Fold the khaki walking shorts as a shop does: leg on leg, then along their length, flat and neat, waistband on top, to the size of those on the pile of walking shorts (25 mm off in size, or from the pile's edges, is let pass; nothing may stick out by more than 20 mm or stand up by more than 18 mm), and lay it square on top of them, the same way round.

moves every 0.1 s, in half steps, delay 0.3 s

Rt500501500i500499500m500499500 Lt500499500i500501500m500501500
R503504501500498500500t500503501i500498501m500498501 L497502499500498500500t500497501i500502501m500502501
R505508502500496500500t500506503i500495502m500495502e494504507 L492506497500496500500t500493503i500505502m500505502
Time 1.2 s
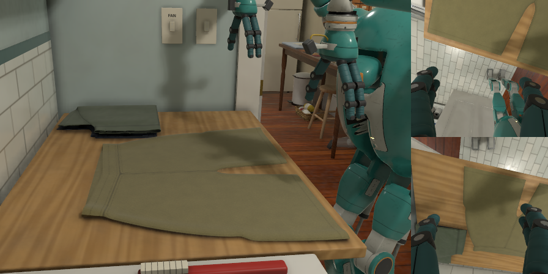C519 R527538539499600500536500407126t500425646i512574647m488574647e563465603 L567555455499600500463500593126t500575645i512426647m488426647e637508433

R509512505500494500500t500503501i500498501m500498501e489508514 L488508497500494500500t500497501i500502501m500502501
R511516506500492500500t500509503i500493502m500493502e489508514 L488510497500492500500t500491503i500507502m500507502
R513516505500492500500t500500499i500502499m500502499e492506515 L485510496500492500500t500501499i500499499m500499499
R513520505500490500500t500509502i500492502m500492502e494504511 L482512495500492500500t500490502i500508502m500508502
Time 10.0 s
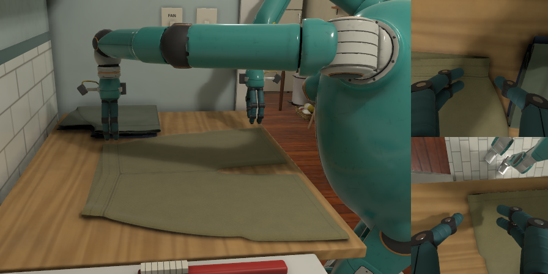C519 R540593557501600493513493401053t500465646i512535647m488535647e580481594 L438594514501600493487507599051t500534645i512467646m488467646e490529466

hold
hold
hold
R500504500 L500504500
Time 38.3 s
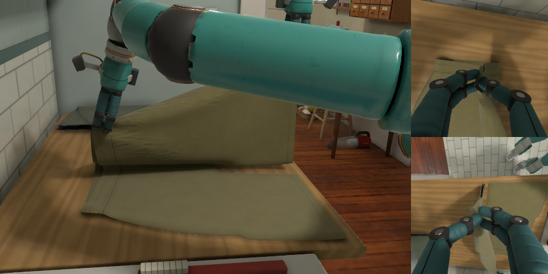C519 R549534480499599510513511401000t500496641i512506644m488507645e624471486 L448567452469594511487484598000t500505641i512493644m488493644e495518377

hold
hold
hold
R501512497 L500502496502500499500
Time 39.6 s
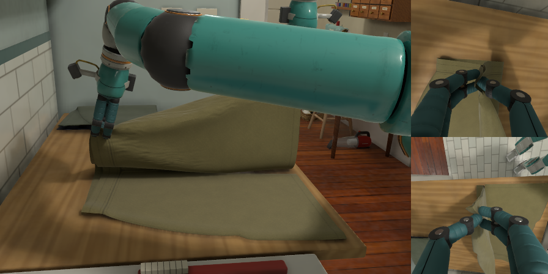C519 R551542474499599514513514402000t500496641i512506644m488507645e622470484 L448570448472595515488481597000t500505641i512493644m488493644e493519372

R507520453504500500500 L500516485505500496500
R506522455504500500500 L499516483505500496500
R507526459504500500500 L500516485505502496500
R507526464504500500500 L499514487505502497500
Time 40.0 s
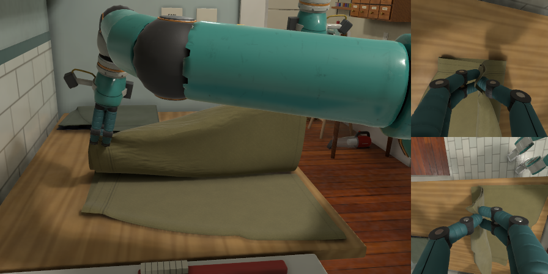C519 R552545465498598517513517402000t500496641i512506644m488507645e620468480 L448572445474595518488478597000t500505641i512493644m488493644e492521366

R505524469504500500500 L499512489505500497500
R504524471503500501500 L499512489503500496500
R504522476503500501500 L498510492503500496500
R505516482 L499508494
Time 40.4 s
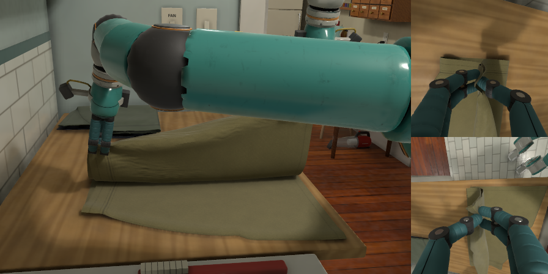C519 R554550455498598521513521403000t500496641i512506644m488507645e616467476 L448576442477595522488475596000t500505641i512493644m488493644e491522361

R504510489 L501506497502502499500
hold
hold
hold
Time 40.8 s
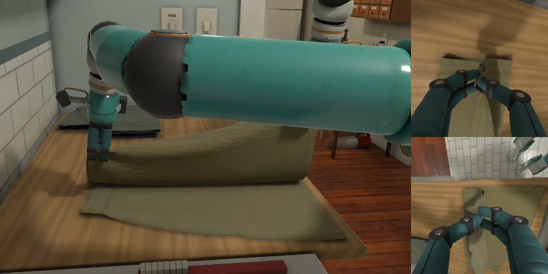C519 R555556449497597524513524404000t500496641i512506644m488507645e613467472 L447579440479595524487473595000t500505641i512493644m488493644e490523358

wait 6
R500508491502500499500 L500502496504500500500
R501516479 L499506494506500499500
R503522472504500498500 L499510489508500498500
R505526469504502498500 L501512488511500499500
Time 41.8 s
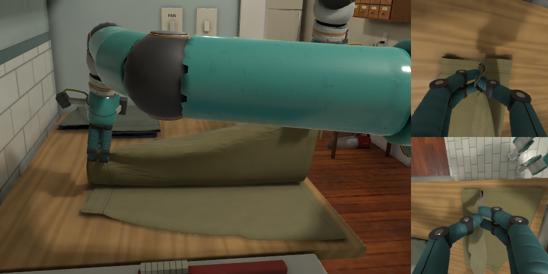C519 R555556449497597524513524404000t500496641i512506644m488507645e613467472 L448579440480595525488472595000t500505641i512493644m488493644e490524358

R505530464503502496500e474502468 L500512487513500499500
R505534463 L500514487514502498500
R506536460503500496500 L500516487515502500500
R506540457503502496500 L500518487517502499500
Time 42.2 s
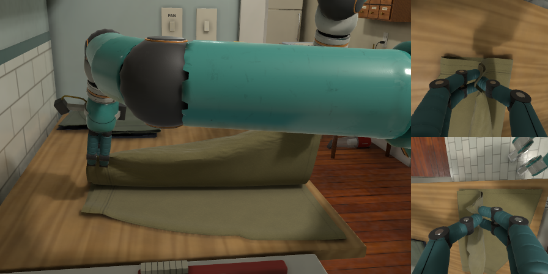C519 R556561443498597526512526404000t500496641i512506644m488507645e608468468 L448581438480593531488467594000t500505641i512493644m488493644e490525353

R506542455503502496500 L502520486517502499500
R504544456505500496500 L502520486517500499500
R505544458505500497500 L500520485516500497500
R506544460505502497500 L500520485516502497500e505504469
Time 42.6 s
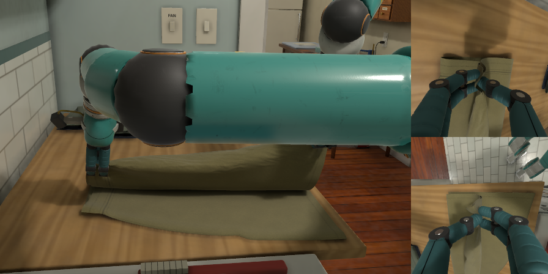C519 R557569435501596528512528405000t500496641i512506644m488507645e601470460 L448584436481589541489456589000t500505641i512493644m488493644e490527344

R506544462505502497500 L501522488517502499500
R507544464505502496500 L500522487515502500500
R506542466 L501522488514502498500
R504542467504500498500 L500518491513502499500
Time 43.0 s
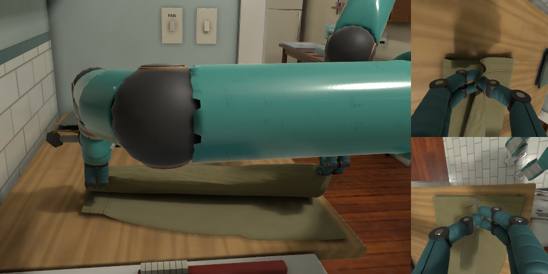C519 R558579426504595532512531406000t500496641i512506644m488507645e593475450 L448588433482584552489446583000t500505641i512493644m488493644e492529337

R503542470 L500520491511502499500
R505540473 L498518492511502499500
R505536478 L499514494509500500500
R503532483 L499512494507500501500
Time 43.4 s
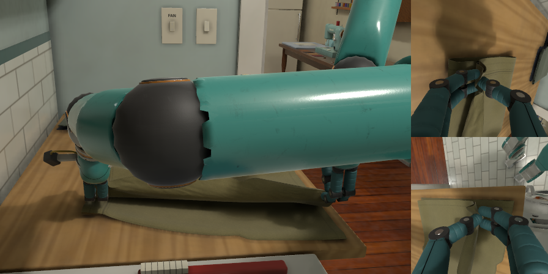C519 R559588418506594535512534407000t500496641i512506644m488506645e587481441 L449593431484578561490437577000t500505641i512493644m488493644e493531332

R502518490
L499502498502500499500
R502500499
hold
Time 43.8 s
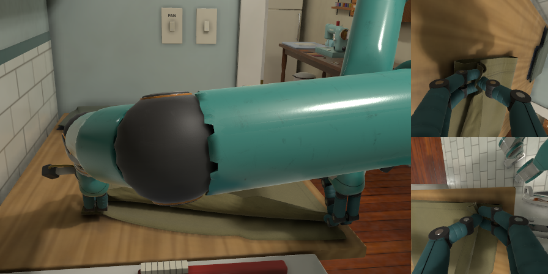C519 R560595414506593535512534407000t500496641i512506644m488506645e584487435 L449596429484574566491433573000t500505641i512493644m488493644e494533329

hold
hold
hold
hold
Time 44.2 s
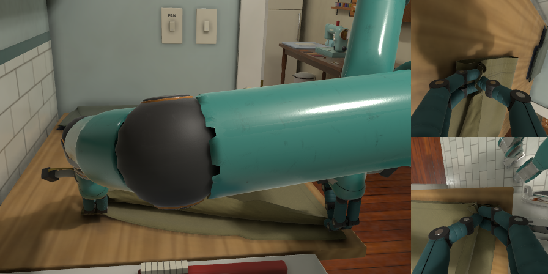C519 R560597413506593535512534407000t500496641i512506644m488506645e584487434 L449596429484573567491432573000t500505641i512493644m488493644e494534328

R504498498497500499500t500517490i500484492m500484492 L500500500496500500500t500483490i500516492m500516492
R503498496495500498500t500514492i500486493m500486493 L500498496490500498500t500485492i500514493m500514493
R502500495493500499500t500509496i500491496m500491496 L500496496488500499500t500490496i500510496m500510496
R501500493493500499500t500497502i500501500m500501500 L499498494488500499500t500502501i500499500m500499500
R503498492493500499500t500489504i500508502m500508502 L501498493488500499500t500511504i500493502m500493502
R502498495493500499500t500488504i500509502m500509502 L500496491488500499500t500513504i500491502m500492502
R500500496495500498500t500487502i500511501m500511501 L501498493488500499500t500515504i500489502m500489502
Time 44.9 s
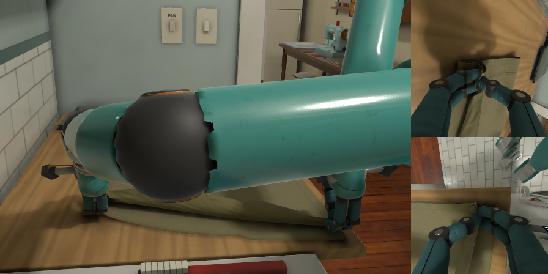C519 R560597412506594532512531406000t500495641i512506645m488507645e584487436 L449596428485577562490436576000t500505641i512493645m488492644e493532330

R499500494495500498500t500494501i500505501m500505501 L499498494488500499500t500507502i500494501m500494501
R501500493494500501500t500494500i500506500m500506500 L501498493488500499500t500505500i500495500m500495500
R502500495494500501500 L501498493488500499500
R500500496493500499500t500495500i500506500m500506500 L502498495488502499500t500504500i500495500m500496500
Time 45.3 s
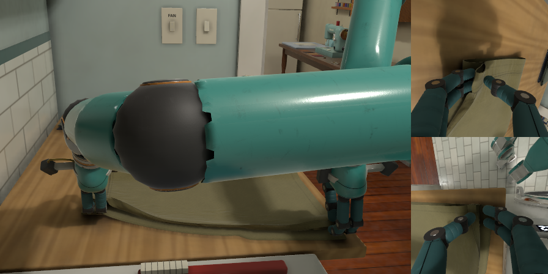C519 R561597410507596528513527405015t500483645i512515647m488515647e584488438 L449596426486582556489443581016t500517645i512484647m488484647e493531331

R499500494493500499500t500497500i500504500m500504500 L501498493488500499500t500503500
R499498489493500499500t500497500i500504500m500504500 L503496488488500499500t500503500i500496500m500496500
R501494484493500499500t500496500i500504500m500504500 L506494480490500498500t500503500i500497500m500497500
R500490480490500498500 L507490472488500499500t500503500i500497500m500496500
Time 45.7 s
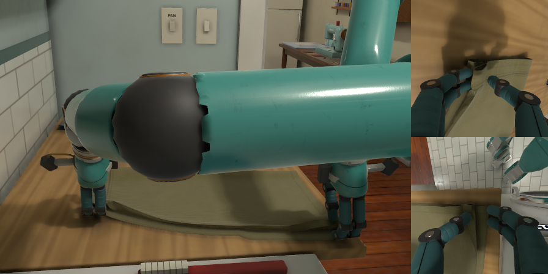C519 R561597409507597524513523404025t500478645i512520647m488520647e584488441 L449595425486586549489449585025t500522646i512480647m488480647e492530333

R498486481488500499500t500496500i500503500m500503500 L509486472487500500500t500503500i500497500
R494480487487500500500i500503500m500503500 L510482478487500500500t500503500i500497500m500497500
R491474495487500501500t500497500i500503500m500503500 L511478486485500500500t500503500i500497500m500497500
R489468501489500501500 L511472490484500503500
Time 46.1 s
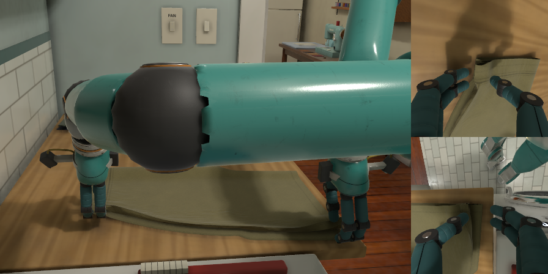C519 R561596406509598517513516402035t500473646i512526647m488526647e584488443 L450594420488590541488458590034t500526646i512475647m488475647e493527333

R490462502489500501500t500498500i500502500m500502500 L513466494485498505500t500503500i500497500m500497500
R486460504490500502500m500502500 L514464496485498505500
R486460504492500502500t500498500i500502500m500502500 L513464499486498502500t500502500
R487462506494500501500 L511468499487498501500
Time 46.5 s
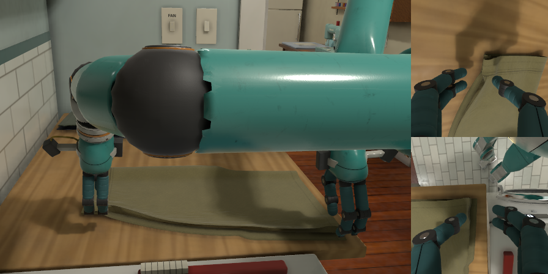C519 R559592404508599509513508401041t500470646i512529647m488528647e586487449 L452590417487594532488466593040t500529646i512472647m488472647e493524333

R489468505496500500500 L509474500492500502500
R493484503498500501500 L507486501496500502500
L503494501498500501500
hold
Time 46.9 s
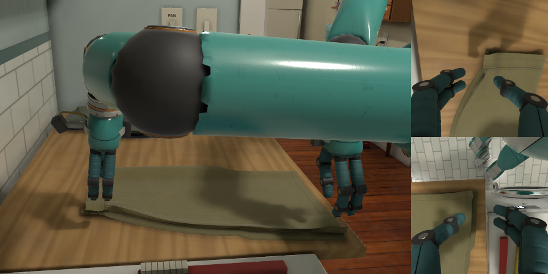C519 R557583404507600502513501401045t500468646i512530647m488530647e589484455 L455583416484596522487476596045t500532646i512469647m488470647e492520335

hold
R496496515500498500500 L499502503502494499500
R492490530499494503500 L500502504501486497500
R490488540499492503500 L498502505501482497500
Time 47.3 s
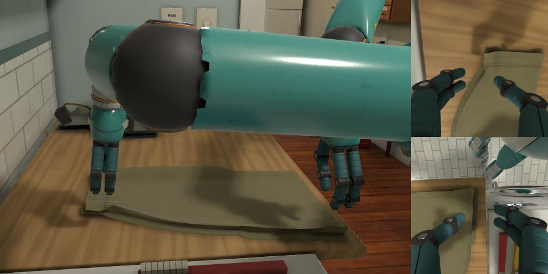C519 R555580405507600501513500401046t500468646i512531647m488531647e590483456 L456580416483597519488479597046t500532646i512469647m488469647e492520336

R490488544499490503500i500501500m500501500 L499502507501480497500t500501500i500499500m500499500
R488488550499490503500 L499502507500476496500
R487488557499488503500 L497502508502474495500
R485488562499488503500 L498502510503472496500
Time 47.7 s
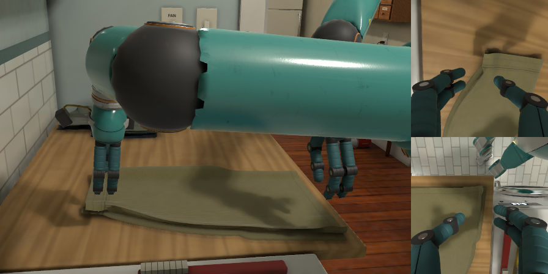C519 R554578411506600501518500402046t500468646i512531647m488531647e592483460 L456580417483597518477479595046t500532646i512469647m488469647e492520337

R485488567500486504500t500499500m500501500 L498502510503470496500t500501500i500499500m500499500
R484490569500486504500 L498502510502468495500
R482492575500486504500 L498502510502466495500
R480496580500484504500 L498504510502466495500e499496516
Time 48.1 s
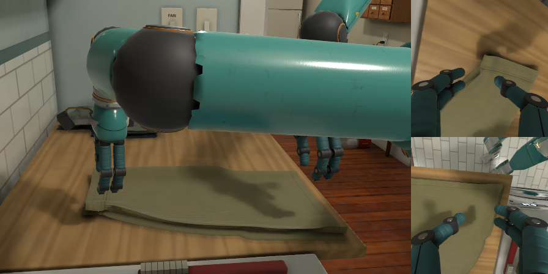C519 R551575422504600500525499403047t500468646i512532647m488532647e596484469 L455581418483597516460478589047t500533646i512469647m488469647e491521339

R481498582500484504500t500499500i500501500m500501500 L498504510502464495500t500501500i500499500m500499500
R482500584502484504500 L497502512504462494500
R480502584502486504500 L497502512504464494500
R480504584502486504500 L496502511502464495500
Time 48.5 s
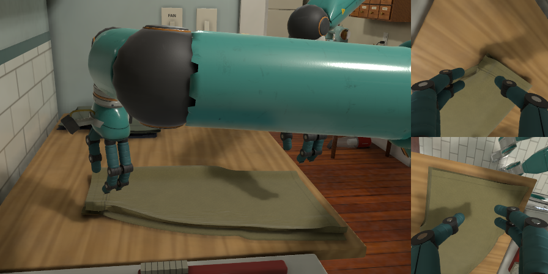C519 R547574438500600500536500407048t500467646i512532647m488532647e602486479 L455581420483598514439479576048t500533646i512468647m488468647e491521343

R481508586502486504500t500499500i500501500m500501500 L499504512502462495500t500501500i500499500m500499500
R481508586502486504500 L499504512502462495500
R480510584501486506500 L499504512502464495500
R481512582501486506500 L496502511502466495500
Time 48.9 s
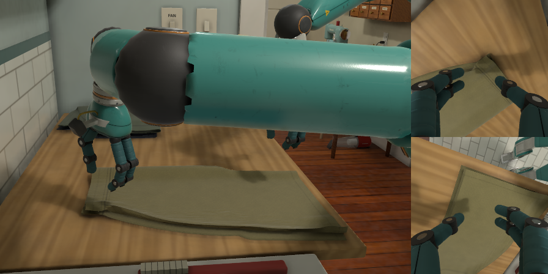C519 R542574459498600500548501412049t500466646i512532647m488533647e607490488 L454582423484598511417481552050t500534646i512467647m488467647e491522347

R483512581502488504500t500499500i500501500 L496502511505466496500i500499500m500499500
R483514576502488504500 L498502510505468496500
R485516571502488504500 L497502508502470495500
R486516569502488504500 L497502508500472496500
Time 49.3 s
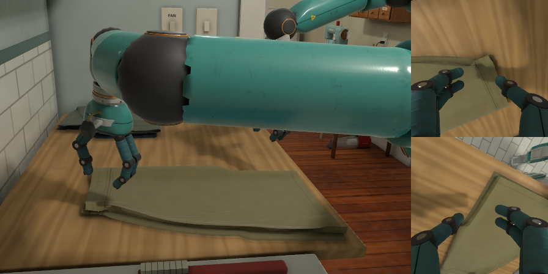C519 R538577478494600500557503418051t500466645i512533647m488533647e610497494 L454583425486599509405484527051t500535646i512467647m488467647e490523351

R486516564502490504500 L500502509501474497500
R488516559502492504500 L499502507503476496500
R488514550501492502500t500499500i500501500m500501500 L498502505503478496500t500501500m500499500
R490514544501492502500 L498502505501482497500
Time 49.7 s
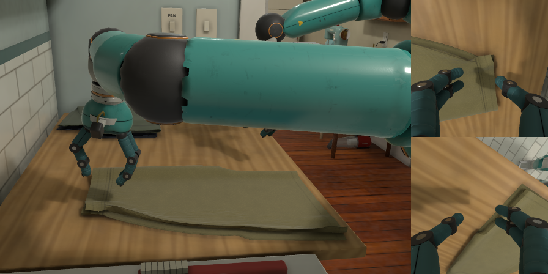C519 R534580494492600500564505423051t500465645i512534647m488533647e611503497 L453583427487599508401487505051t500535646i512466647m488466647e490524354

R491512537501494502500 L498502505501486497500
R496508524 L499502503501490497500
L500500500500496500500
hold
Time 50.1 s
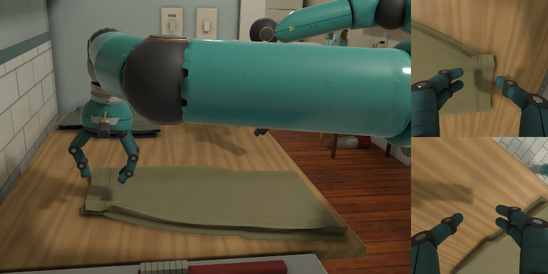C519 R532583504491600500568506427053t500464645i512534647m488534647e610509498 L453584429488599507401489489052t500535646i512466647m488466647e490524356

hold
hold
hold
L501500502 B501499501
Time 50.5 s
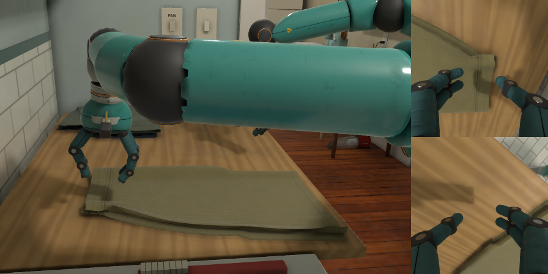C519 R531584506491600500568506427053t500464645i512534647m488534647e609510498 L453584429488599507402489486052t500535646i512466647m488466647e490525357

L502500504500502500500 B501498503
L503500505 B501498504
L503500505500502500500 B502498505
L501500506500502500500 B502497505
L502502508500504500500 B502496506
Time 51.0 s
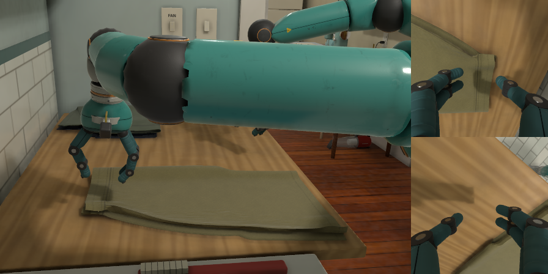C519 R531584506491600500569506428053t500464645i512534647m488534647e609510498 L453584429488599507401489486052t500535646i512466647m488466647e491525357

L504500509 B503496508
L504498509500504500500 B503496509
L502500510 B504495509
L503502512500504500500 B504494510
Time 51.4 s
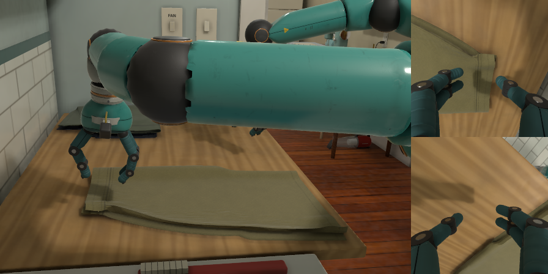C519 R529584506491600500570506429053t500464645i512534647m488534647e607510499 L453584429488599507401489487052t500535646i512466647m488466647e491525358

L504500514500504500500 B504494512
L505500515500506500500 B504493512
L504498514500506500500 B505493513
L505500515500506500500 B505493514
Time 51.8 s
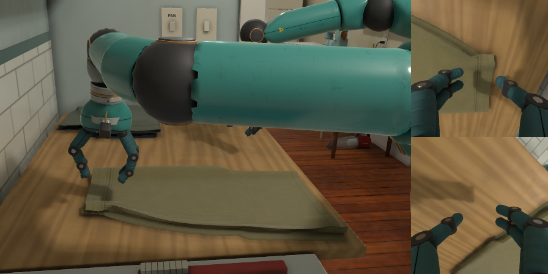C519 R526584506491600499572506431053t500464645i512534647m488534647e605510502 L453584429488599507401489487052t500535646i512466647m488466647e493525359

L506500517500506500500 B506492515
L506500517500506500500 B506491516
L507500519500506500500 B506491516
L507500519500506500500 B506491517
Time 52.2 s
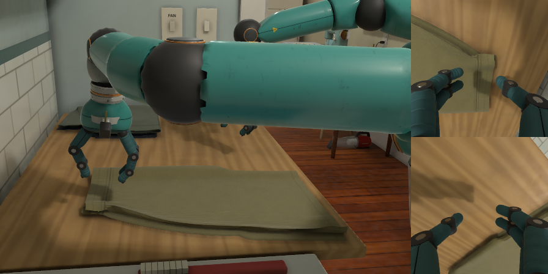C519 R522584506491600499575506434053t500464645i512534647m488534647e601510504 L453584429488599507401489487052t500535646i512466647m488466647e495525359

L507500519500508500500 B507491518
L508500521500508500500 B507490519
L508500521500508500500 B507489519
L508500523500508500500 B507489520
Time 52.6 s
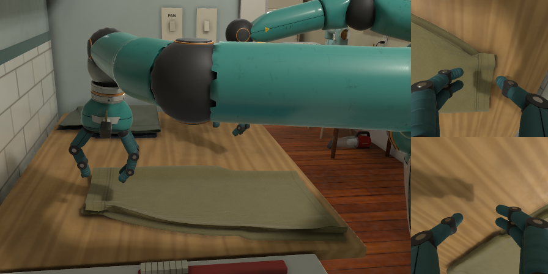C519 R516584505491600499578506438053t500464645i512534647m488534647e596510508 L453584429488599507401489487052t500535646i512466647m488466647e497526361

L509500524500508500500 B508489521
L508500523500508500500 B508489521
L507502523500508500500 B508488521
L508500523500510500500 B508488522
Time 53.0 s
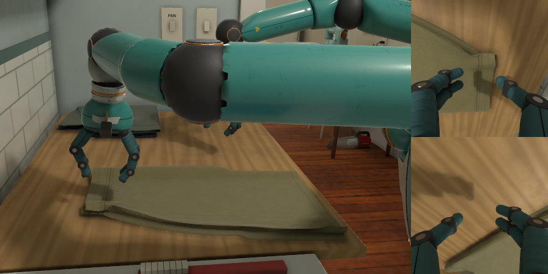C519 R511584504491600498582506443053t500464645i512534647m488534647e589510511 L453584429488599507401489487052t500535646i512466647m488466647e500526363

L509498524500510500500 B509488523
L510500526502510499500 B509488524
L507502525502508499500 B509487524
L507500525500508500500 B509487524
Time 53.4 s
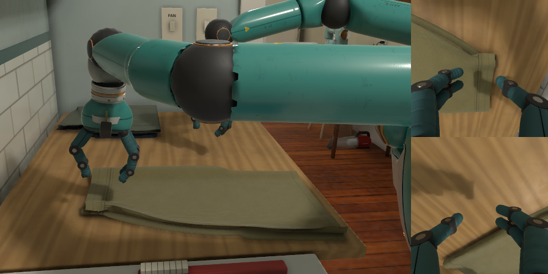C519 R504584503491600497585506448053t500464645i512534647m488534647e582510515 L453583429488599507401489487052t500535646i512466647m488466647e503526365

L511498528500510500500 B509487524
L510500526500510500500 B509487524
L510502526500510500500 B509487524
L508502527500510500500 B509487524
